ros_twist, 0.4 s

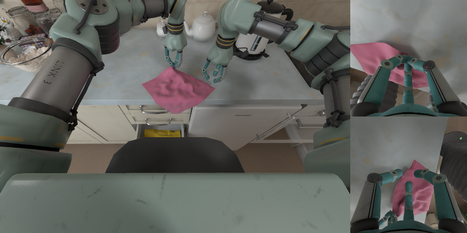R 541 -174 968, 0 0 -100, -84 55 0, 28, tips 0 -23 146, 18 12 147, -18 11 147. L 622 -4 972, 0 0 -100, 86 -51 0, 0, tips 0 3 147, 7 -3 147, -6 -5 146. Base. Head 0 60. Camera 94 -2 1385, 50 0 -87, 0 -100 0

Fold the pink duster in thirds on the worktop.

right_twist: {linear: {x: 0.002, y: -0.003, z: -0.029}, angular: {x: -0.04, y: -0.04, z: -0.05}}
right_gripper: {position: 0.035}
right_thumb: {thumb_x: 0.000, thumb_y: 0.003, thumb_z: 0.001}
right_index: {index_x: -0.001, index_y: -0.003, index_z: 0.000}
right_middle: {middle_x: 0.000, middle_y: 0.000, middle_z: 0.000}
left_twist: {linear: {x: 0.000, y: 0.000, z: 0.000}, angular: {x: 0.00, y: 0.00, z: 0.00}}
left_gripper: {position: 0.053}
left_thumb: {thumb_x: 0.000, thumb_y: 0.000, thumb_z: 0.000}
left_index: {index_x: 0.000, index_y: 0.000, index_z: 0.000}
left_middle: {middle_x: 0.000, middle_y: 0.000, middle_z: 0.000}
cmd_vel: {linear: {x: 0.000, y: 0.000}, angular: {z: 0.000}}
head: {pan: 0.00, tilt: 0.00}
